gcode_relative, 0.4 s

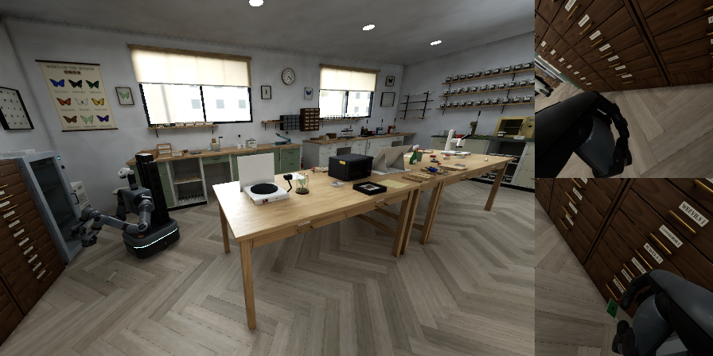R 508 -148 389, 3 2 -100, 98 -19 3, 7, tips 18 29 107, 25 61 109, 6 44 70, -13 41 62. L 507 148 391, 4 -1 -100, -98 -19 -4, 0, tips 17 -39 108, 24 -50 109, 6 -44 70, -13 -40 63. Base. Camera 781 2049 1309, -81 -51 -30, -52 85 -4

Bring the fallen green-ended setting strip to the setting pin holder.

T1 G91 G1 X0.0 Y0.0 Z0.0 A0.0 B0.0 C0.0 S4.9
T2 G91 G1 X-3.0 Y-2.0 Z-11.4 A0.2 B0.0 C-1.9 S0.2
T2 M100 (thumb) -0.3 8.3 0.4
T2 M100 (index) 0.9 -10.1 0.9
T2 M100 (middle) 0.0 0.0 2.1
